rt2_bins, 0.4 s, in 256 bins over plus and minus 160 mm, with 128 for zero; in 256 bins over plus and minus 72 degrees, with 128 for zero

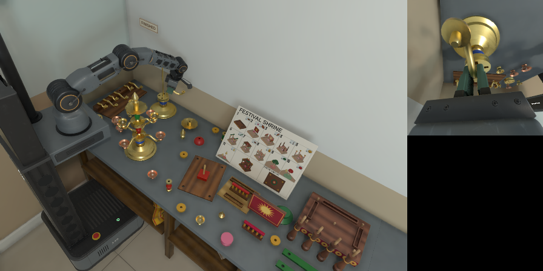R 637 -28 923, -16 23 -96, -81 -58 -1, 11. Base. Camera -258 -1023 1879, 56 44 -70, 68 -73 9

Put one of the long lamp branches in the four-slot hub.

0 128 127 118 128 129 128 234 128 128 128
